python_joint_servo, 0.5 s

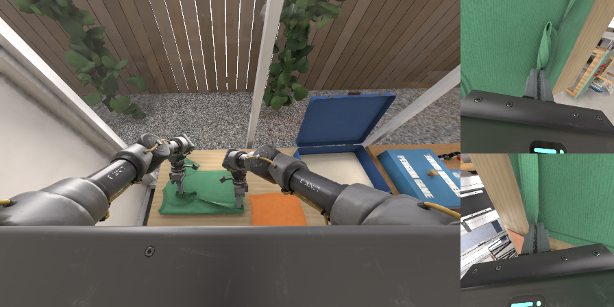R joints 54 -18 -145 30 -62 53 56, 315 -45 27, -70 -1 -72, 72 2 -70, 4. L joints 58 3 -137 29 -71 44 32, 385 265 32, -64 0 -77, -77 -3 64, 4. Torso joints 938. Base. Head 0 58. Camera 119 0 840, 53 0 -85, 0 -100 0
right.servo_j([0.947, -0.316, -2.529, 0.518, -1.078, 0.917, 0.983])
right.gripper.move(0.004)
left.servo_j([1.008, 0.061, -2.395, 0.500, -1.240, 0.774, 0.551])
left.gripper.move(0.004)
torso.move(0.938)
base.move(0.000, 0.000, 0.000)
head.move(-0.001, 1.013)

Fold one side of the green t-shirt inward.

right.servo_j([0.949, -0.317, -2.553, 0.520, -1.056, 0.944, 0.998])
right.gripper.move(0.000)
left.servo_j([1.006, 0.052, -2.413, 0.491, -1.233, 0.788, 0.556])
left.gripper.move(0.000)
